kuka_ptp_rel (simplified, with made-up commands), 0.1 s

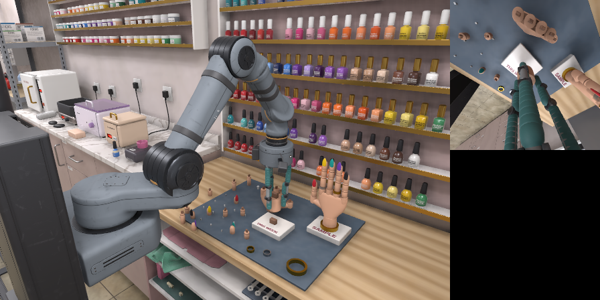R joints 42 -38 33 108 -12 45 -105, 537 -128 108, 0 0 -100, 100 0 0, 40. Torso joints 762. Base. Camera -187 -622 620, 67 65 -36, 69 -72 -2

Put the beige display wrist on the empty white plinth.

PTP_REL {A1 0.07, A2 -0.04, A3 0.33, A4 0.19, A5 0.21, A6 -0.66, A7 0.14}
GRIP(34.5)
